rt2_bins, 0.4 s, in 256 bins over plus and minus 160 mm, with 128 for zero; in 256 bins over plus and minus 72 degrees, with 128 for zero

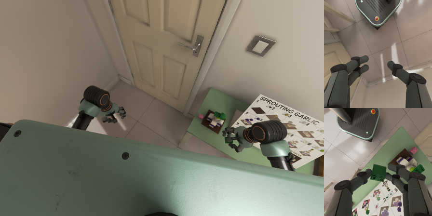R 304 -295 924, 6 6 -100, 91 40 8, 30, tips 0 -21 145, 12 30 147, -12 21 147. L 318 311 907, 0 0 -100, -67 74 0, 42, tips 0 30 146, 12 -29 147, -12 -28 146. Base. Camera 112 15 1571, 43 8 -90, 19 -98 0

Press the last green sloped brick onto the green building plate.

0 128 128 128 128 128 128 224 128 128 128 128 128 128 128 128 128 128 128 128 128 128 128 171 128 128 128 128 128 128 128 128 128 132 154 128
